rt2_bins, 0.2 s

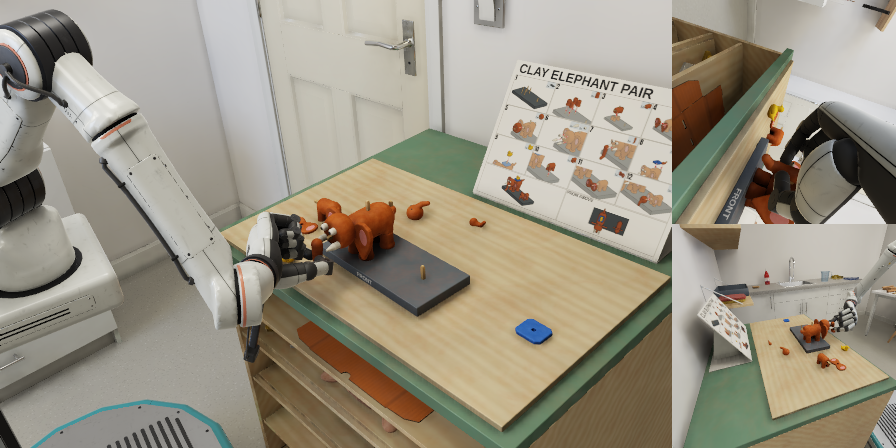R 513 -285 81, 93 13 -36, -13 99 1, 3, tips 24 48 154, 26 80 157, 9 64 88, -14 60 80, -31 59 73. Base. Camera 111 -1172 730, 38 77 -52, 86 -50 -11

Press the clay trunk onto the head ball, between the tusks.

0 132 128 127 128 128 128 254 128 128 128 128 128 128 128 128 128 128 128 128 128 128 128 128 128 128
